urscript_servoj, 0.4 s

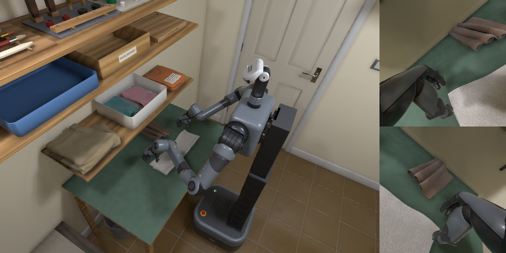R joints 25 49 -62 107 15 -64 73, 516 -149 71, -11 0 -99, 99 -4 -11, 50, tips 17 14 124, 27 80 125, 6 80 124, -16 80 121. L joints 9 38 -34 102 17 -63 41, 541 221 72, -12 0 -99, -99 3 12, 51, tips 17 -13 124, 27 -80 125, 6 -80 125, -16 -80 121. Torso joints 746. Base. Camera -58 998 1365, 29 -64 -71, -88 -47 7
servoj([0.4374, 0.8478, -1.0842, 1.8680, 0.2609, -1.1192, 1.2673]) # right
rq_move(122) # right
set_thumb([0.017, 0.014, 0.124]) # right
set_index([0.027, 0.080, 0.125]) # right
set_middle([0.006, 0.080, 0.124]) # right
set_ring([-0.016, 0.080, 0.121]) # right
servoj([0.1628, 0.6596, -0.5996, 1.7777, 0.2972, -1.0978, 0.7088]) # left
rq_move(121) # left
set_thumb([0.017, -0.013, 0.124]) # left
set_index([0.027, -0.080, 0.125]) # left
set_middle([0.006, -0.080, 0.125]) # left
set_ring([-0.016, -0.080, 0.121]) # left
set_torso([0.746])
set_base([0.000, 0.000, 0.0000])

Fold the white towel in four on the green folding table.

servoj([0.4318, 0.9134, -1.0941, 1.9890, 0.2344, -1.0759, 1.1835]) # right
rq_move(121) # right
set_thumb([0.017, 0.013, 0.124]) # right
set_index([0.026, 0.080, 0.125]) # right
servoj([0.0680, 0.8452, -0.5248, 1.9312, 0.4603, -0.9883, 0.5549]) # left
set_index([0.026, -0.080, 0.125]) # left
set_ring([-0.015, -0.079, 0.122]) # left
set_base([0.000, 0.000, -0.0001])
